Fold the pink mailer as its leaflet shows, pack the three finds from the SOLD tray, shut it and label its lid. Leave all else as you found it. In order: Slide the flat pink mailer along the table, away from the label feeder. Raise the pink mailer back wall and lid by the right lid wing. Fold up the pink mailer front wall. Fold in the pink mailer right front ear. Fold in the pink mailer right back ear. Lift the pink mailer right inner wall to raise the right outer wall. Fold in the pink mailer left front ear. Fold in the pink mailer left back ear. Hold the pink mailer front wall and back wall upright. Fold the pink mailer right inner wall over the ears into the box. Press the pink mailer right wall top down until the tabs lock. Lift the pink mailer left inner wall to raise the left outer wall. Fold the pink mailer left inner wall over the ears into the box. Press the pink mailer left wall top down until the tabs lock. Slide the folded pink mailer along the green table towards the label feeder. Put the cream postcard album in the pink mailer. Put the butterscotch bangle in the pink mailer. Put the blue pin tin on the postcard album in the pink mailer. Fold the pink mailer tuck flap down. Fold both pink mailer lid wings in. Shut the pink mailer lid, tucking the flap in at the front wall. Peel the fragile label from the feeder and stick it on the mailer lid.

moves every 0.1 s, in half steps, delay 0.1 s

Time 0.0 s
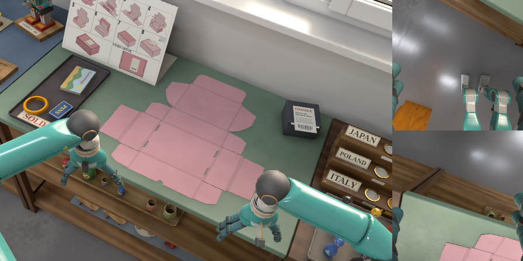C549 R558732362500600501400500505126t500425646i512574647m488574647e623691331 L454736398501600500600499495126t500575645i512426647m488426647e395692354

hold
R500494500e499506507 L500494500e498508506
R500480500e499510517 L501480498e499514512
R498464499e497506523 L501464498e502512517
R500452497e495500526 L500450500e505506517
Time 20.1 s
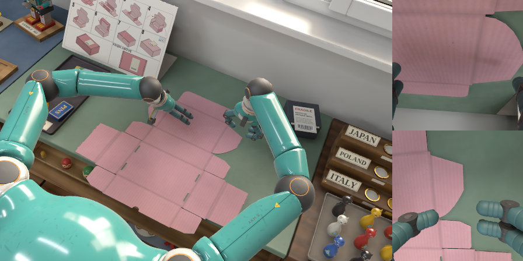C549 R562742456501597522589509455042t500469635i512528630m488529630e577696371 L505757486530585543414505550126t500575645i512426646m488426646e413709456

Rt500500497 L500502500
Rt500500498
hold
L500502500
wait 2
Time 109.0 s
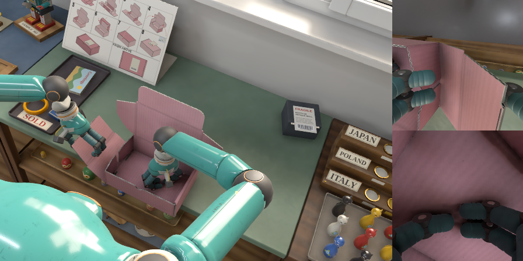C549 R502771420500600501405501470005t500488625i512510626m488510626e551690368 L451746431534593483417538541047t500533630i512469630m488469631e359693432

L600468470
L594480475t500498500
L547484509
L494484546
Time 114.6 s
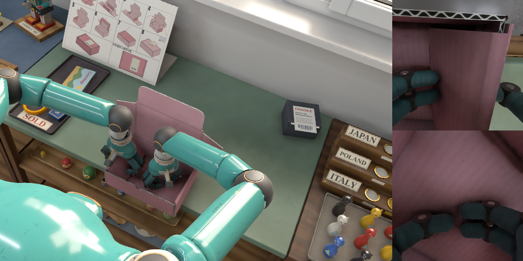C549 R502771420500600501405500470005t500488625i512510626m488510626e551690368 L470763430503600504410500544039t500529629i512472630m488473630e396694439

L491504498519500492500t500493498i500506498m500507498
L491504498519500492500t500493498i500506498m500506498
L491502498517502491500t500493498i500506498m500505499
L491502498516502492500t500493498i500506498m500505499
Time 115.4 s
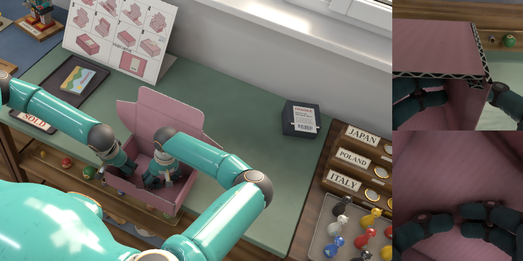C549 R502771420500600501405500470005t500488625i512510626m488510626e551690368 L468763430516594531410501544021t500519628i512480629m488483629e390696439

L491502498512500494500t500491496i500510497m500508497
L491502498t500490496i500511497m500509497
L491504498t500489494i500512496m500509496
L493504499500500503500t500488494m500510496
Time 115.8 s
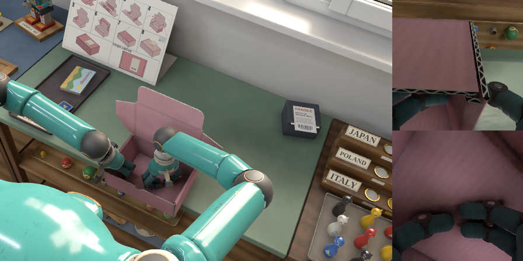C549 R502771420500600501405500470005t500488625i512510626m488510626e551690368 L467763429519591536410501544019t500518629i512481630m488484630e388697438

L490504500t500488493i500513495m500511495
hold
Li500514494
L490504503
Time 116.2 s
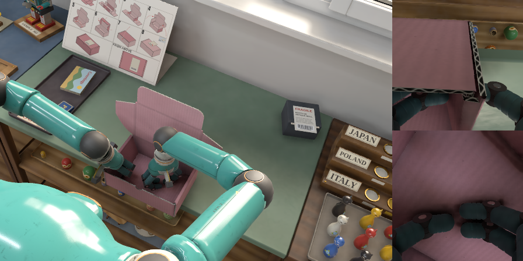C549 R502771420500600501405500470005t500488625i512510626m488510626e551690368 L467763429519591536410501544018t500517629i512480630m488483631e388697438

L489504501
hold
hold
hold
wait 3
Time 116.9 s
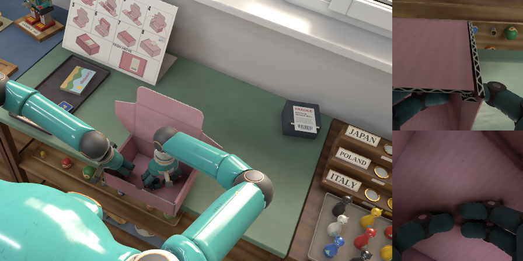C549 R502771420500600501405500469005t500488625i512510626m488510626e551690368 L467763429519591536410501544018t500517629i512480630m488483631e388697438

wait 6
L490502503
hold
hold
hold
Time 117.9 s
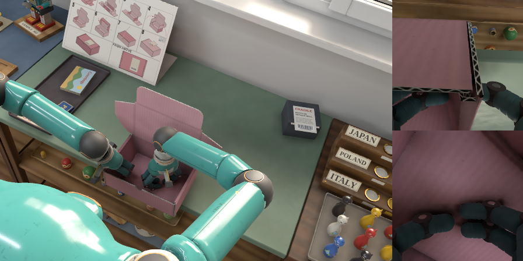C549 R502771420500600501405500469005t500488625i512510626m488510626e551690368 L466763429519591536410501544016t500516629i512481630m488484631e388697438

hold
hold
hold
hold
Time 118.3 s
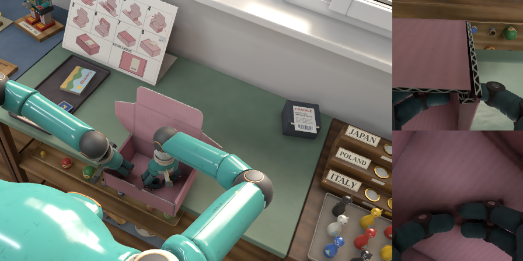C549 R502771420500600501405500469005t500488625i512510626m488510626e551690368 L466763429519591536410501544015t500516629i512483630m488485630e388697438

hold
hold
hold
hold
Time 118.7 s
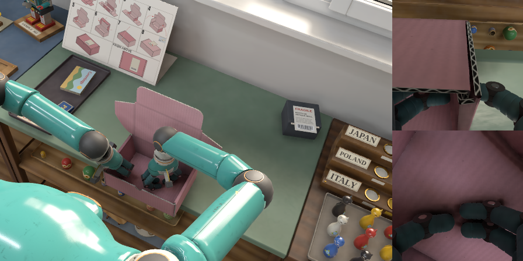C549 R502771420500600501405500469005t500488625i512510626m488510626e551690368 L466763429519591536410501544014t500516629i512483629m488486630e388697438

hold
hold
hold
hold
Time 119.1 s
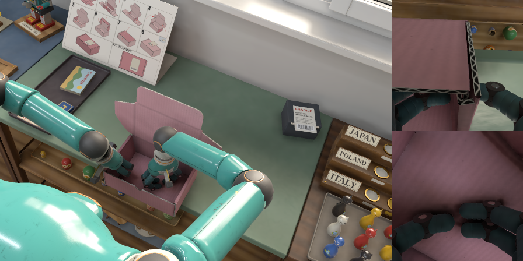C549 R502771420500600501405500469005t500488625i512510626m488510626e551690368 L466763429519591536410501544014t500515629i512484629m488486630e388697438

Lt500489494i500513494m500511495
hold
hold
Lt500488494i500512495m500511495
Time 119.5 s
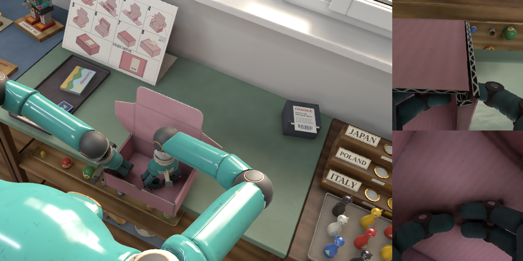C549 R502771420500600501405500469005t500488625i512510626m488510626e551690368 L466763430519591536410501544010t500514629i512486629m488488629e388696438

hold
hold
L501500498500500500500t500489494i500509496m500509496
hold
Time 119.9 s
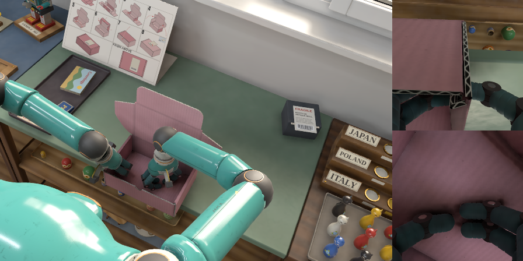C549 R502771420500600501405500469005t500488625i512510626m488510626e551690368 L465763430518591536410500544005t500512629i512490628m488490629e388696438

hold
Lt500488492i500509495m500510495
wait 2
R511500493498498499500
R516474492498494499500t500498504i500501504m500501504
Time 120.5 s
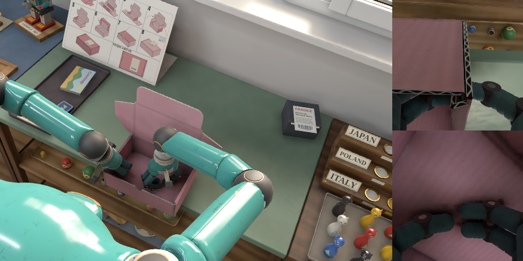C549 R502771420500600501405500469006t500488625i512510627m488511627e551690368 L466763430518591537410500544004t500512629i512490629m488491630e388697438

R514434496t500503501i500497501m500497501
R504402501t500509496i500492497m500492497e514438496
R490400510501508506500t500512493i500490495m500490495e508442499
R475412521502518514500t500500501i500500501m500500501e502460501
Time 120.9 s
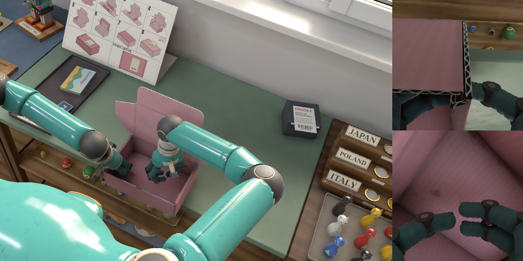C549 R503753420499600502405499469000t500493625i512506627m488506627e554679367 L466763430518591536410500544004t500512629i512490629m488491630e388696438

R461436533501522521500t500496504i500504503m500504503e495484506
R448452546505522527500e484496513
R434478555505518529500
R422494563506514531500m500501501
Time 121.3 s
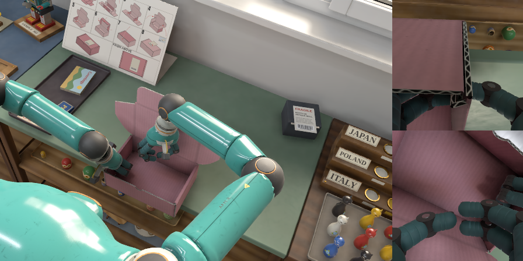C549 R494742428484598505403485482002t500490629i512509630m488510630e553677368 L466763430518591536410500544004t500512629i512490629m488491630e388697438

R413510559513510528500
R409512553523508523500
R413516546528506520500e472530516
R426518536526506515500
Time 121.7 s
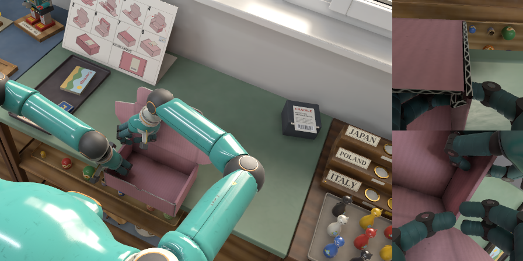C549 R473744442465591521407467486004t500489629i512510630m488510631e543685375 L466763430518591536410500544004t500512629i512490629m488491630e388697438

R454522520518504509500
R485520506
R500514500
hold
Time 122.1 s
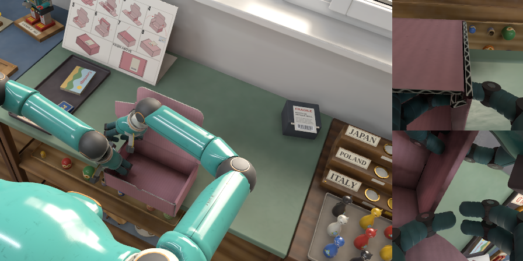C549 R467747445462588529408465485004t500489629i512510630m488510631e541688376 L466763430518591536410500544004t500512629i512490629m488491630e388697438

hold
R500502500
hold
R501506498
R504512498
R504516498
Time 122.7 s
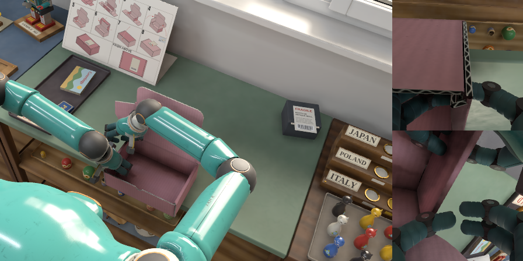C549 R467748445462588529408465484004t500489629i512510630m488510631e542689375 L466763430518591536410500544004t500512629i512490629m488491630e388697438

R501518498
R500522500t500499501
R498528499t500498502
Rt500496504
